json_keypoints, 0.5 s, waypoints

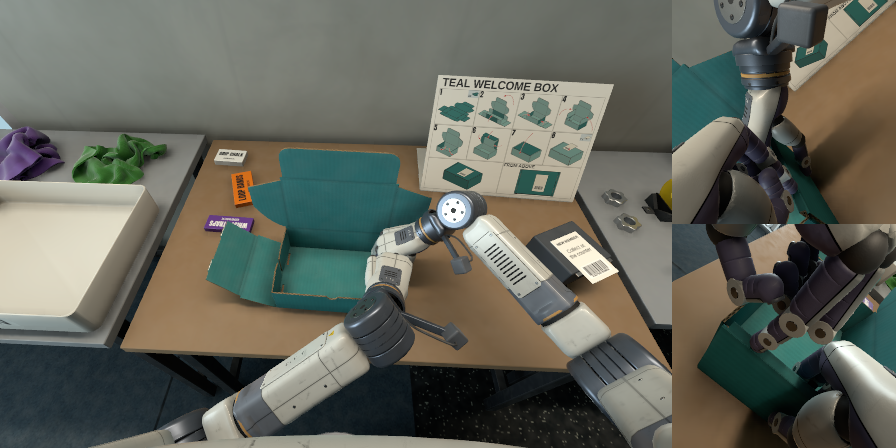R 482 -122 34, 0 0 -100, -2 100 0, 3, tips 15 40 123, 21 59 125, 3 59 125, -13 57 121, -27 55 109. L 417 -114 96, 26 -8 -96, -92 27 -28, 0, tips 21 -44 81, 17 -49 124, 6 -44 75, -10 -40 66, -22 -39 60. Base. Head 0 52. Camera 124 1 666, 62 0 -79, 0 -100 0
{"right": {"points": [482.1, -122.4, 154.5, 482.3, -134.1, 34.5, 481.8, -110.8, 34.4], "thumb": [15.0, 40.5, 123.1], "index": [20.5, 59.1, 125.4], "middle": [3.4, 58.5, 125.0], "ring": [-12.6, 56.8, 120.6], "little": [-26.6, 55.4, 108.7]}, "left": {"points": [384.9, -103.9, 211.8, 407.3, -110.9, 93.7, 425.8, -116.3, 99.2], "thumb": [21.2, -44.1, 80.6], "index": [17.1, -48.8, 124.3], "middle": [5.9, -43.8, 74.8], "ring": [-9.8, -39.9, 66.2], "little": [-22.4, -38.9, 60.0]}, "base": [0.0, 0.0, 0.000], "head": [0.000, 0.907]}

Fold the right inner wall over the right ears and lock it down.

{"right": {"points": [482.0, -121.6, 154.4, 482.3, -131.4, 34.4, 481.9, -111.4, 34.5], "thumb": [16.2, 70.4, 107.1], "index": [19.8, 40.2, 117.5], "middle": [3.8, 52.9, 122.7], "ring": [-12.0, 52.6, 118.9], "little": [-27.6, 54.4, 108.7]}, "left": {"points": [386.0, -103.9, 192.3, 406.2, -109.7, 73.7, 424.8, -115.1, 78.8], "thumb": [21.2, -43.9, 80.5], "index": [17.2, -48.7, 124.4], "middle": [5.9, -43.8, 74.7], "ring": [-9.9, -39.7, 66.1], "little": [-22.3, -38.9, 59.9]}}
